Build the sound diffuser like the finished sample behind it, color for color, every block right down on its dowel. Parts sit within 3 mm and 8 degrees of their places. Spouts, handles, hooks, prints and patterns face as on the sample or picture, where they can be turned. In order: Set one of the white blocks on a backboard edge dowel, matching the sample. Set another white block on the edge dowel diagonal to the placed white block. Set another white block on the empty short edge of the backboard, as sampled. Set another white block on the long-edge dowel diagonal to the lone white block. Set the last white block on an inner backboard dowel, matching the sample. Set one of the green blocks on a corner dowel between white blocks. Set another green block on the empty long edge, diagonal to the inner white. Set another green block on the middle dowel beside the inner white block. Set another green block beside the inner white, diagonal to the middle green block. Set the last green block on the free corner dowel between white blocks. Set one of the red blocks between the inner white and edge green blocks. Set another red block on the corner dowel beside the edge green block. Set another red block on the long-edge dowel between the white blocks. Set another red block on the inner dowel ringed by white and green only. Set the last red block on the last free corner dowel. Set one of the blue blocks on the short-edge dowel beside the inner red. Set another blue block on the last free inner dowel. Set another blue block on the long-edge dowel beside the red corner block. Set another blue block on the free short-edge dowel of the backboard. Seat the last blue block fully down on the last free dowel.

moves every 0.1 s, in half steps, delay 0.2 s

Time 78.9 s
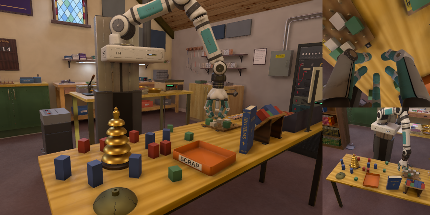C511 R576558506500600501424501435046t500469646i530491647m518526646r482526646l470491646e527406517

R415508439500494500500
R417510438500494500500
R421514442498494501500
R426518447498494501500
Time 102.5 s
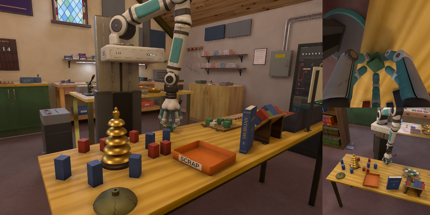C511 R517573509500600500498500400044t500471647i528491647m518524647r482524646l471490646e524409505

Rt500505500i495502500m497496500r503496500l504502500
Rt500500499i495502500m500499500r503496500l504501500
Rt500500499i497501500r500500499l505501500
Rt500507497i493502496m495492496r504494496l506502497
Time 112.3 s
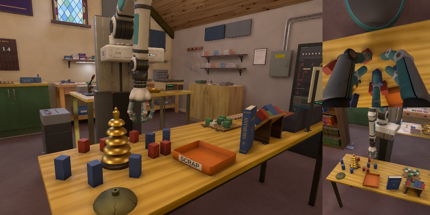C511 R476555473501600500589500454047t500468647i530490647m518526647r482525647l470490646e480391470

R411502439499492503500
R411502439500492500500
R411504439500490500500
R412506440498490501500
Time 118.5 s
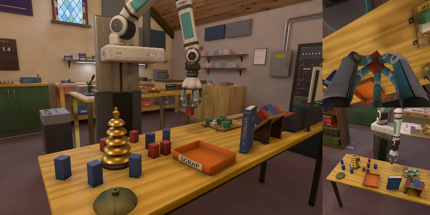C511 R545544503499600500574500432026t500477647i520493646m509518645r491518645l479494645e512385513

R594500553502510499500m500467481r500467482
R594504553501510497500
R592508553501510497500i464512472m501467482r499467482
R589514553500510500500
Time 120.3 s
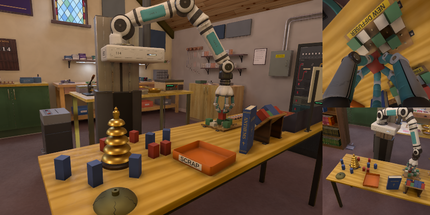C511 R594555530500600500559500420026t500476647i520493646m509517645r491518645l479494645e531412532

hold
hold
R498502501503500501500
R499508503504500503500
R498510501m501468483
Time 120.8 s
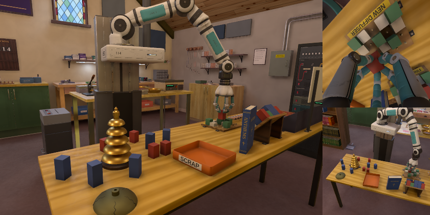C511 R594555530500600500559500420026t500476647i520493646m509517645r491518645l479493645e531412532

R498510501
R499514498
R501518497
R501516497
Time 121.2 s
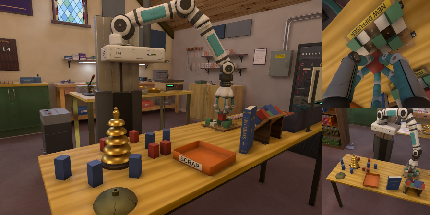C511 R594558530499600501559502420026t500476647i520493646m509518645r491518645l479493645e532414531

R500512500r498469484l536510471
R497510504
R497510504
R499512503
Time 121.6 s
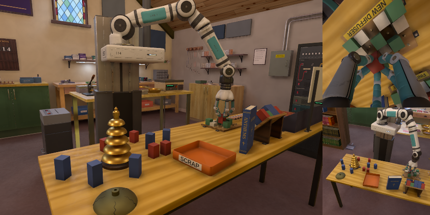C511 R595562530499600501559502420026t500476647i520493646m509518645r491518645l479493645e533418531

R498516501i463510471
R496518502
R496522500i464510472l535510472
R494530501
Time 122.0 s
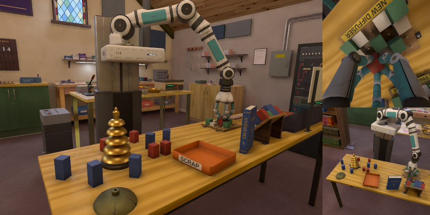C511 R595565530499600501559502420026t500477646i520493646m509518645r491518645l479493645e534421531

R494534501i464510473m501469483l535509473
R494528501t500528483i466511474m482471475r517471476l533510476
hold
hold
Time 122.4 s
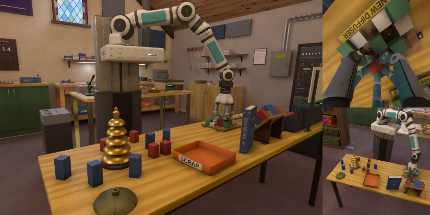C511 R595567530499600501560501420026t500477646i520493645m509517645r491517645l479493645e534423531

Ri467511476m485471477r515471477
R493524499t500521488i474508483m488477484r512477484l526507484
R494518501500502500500t500507497i490503496m496491496r504492496l510503496
R496510500t500499500i500499500m501500500r499500500l501500500
R496506500m501500500l500499500
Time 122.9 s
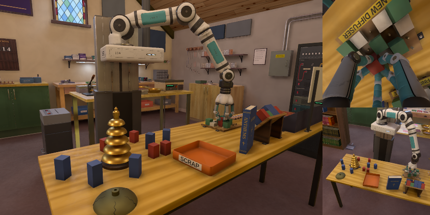C511 R595567530499600501560502420025t500477646i520494645m506518644r493518644l479494645e534424531

R494500501500500500500i500499500m501501500r499501500
R494496501t500500499i500500499l501499499
R496494500t500498499i502499499m502502500r498502500l499499499
R496494502t500497499i503498499m503503500r497503500l497498499
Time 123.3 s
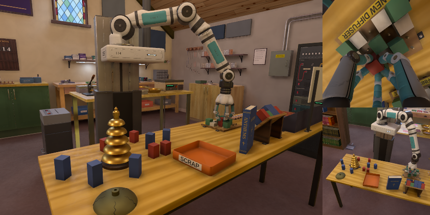C511 R595567530499600502559502419029t500474646i521494645m507520644r492519644l476494646e534423531

R496490502t500497500i503498500m503503500r497503500
R498474501t500499500i502499500m502502500r498501500l498499500
R496458497i502499501m503501501r497501501
R484454485i502499501m505501501r496501501l499499501
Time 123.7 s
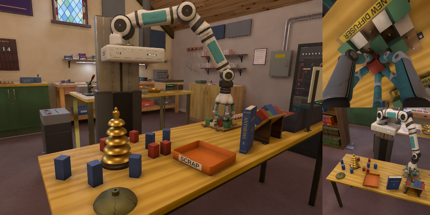C511 R595566530499600502559502419035t500472646i524492645m509522644r490522644l474493645e534422531

R467458469500498500500t500497501i504498502m507502502r494503502l497498502
R450466451500496500500i504499501r495503501
R436476435m504502501r496502501
R430484427500498500500
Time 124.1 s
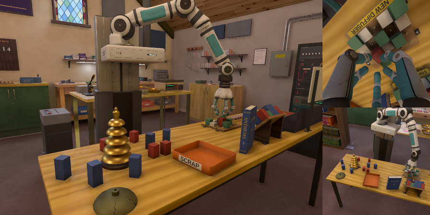C511 R592558527499600502560502420040t500471646i527491646m514523645r486523645l473492646e531413529

R426490424500496500500
R425492423498496501500m501501500
R425494423498496501500
R426494424r499500500
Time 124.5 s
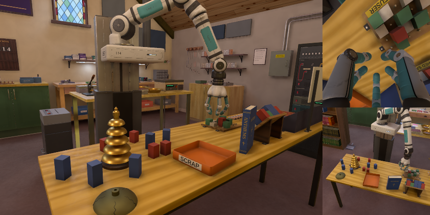C511 R577554511499600502562502421046t500469647i529491646m518525646r482525646l471491647e526403520

R424496425500496500500
R423496424
R423498424497496499500l499500500
R426498424497496499500
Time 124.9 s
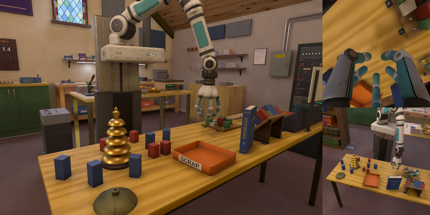C511 R561553494499600502564502423047t500468647i530491646m518526646r482525646l471491647e520398508

R426500424498496501500
R425502423
R423502424500496500500
R426502424
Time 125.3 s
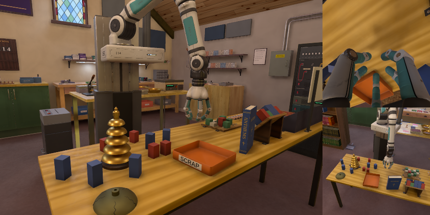C511 R544553477500600501566501425047t500468647i530491646m518526646r481525646l470491647e512395496

R426502424498496501500
R424504425498496501500
R424504425498496501500
R425506423
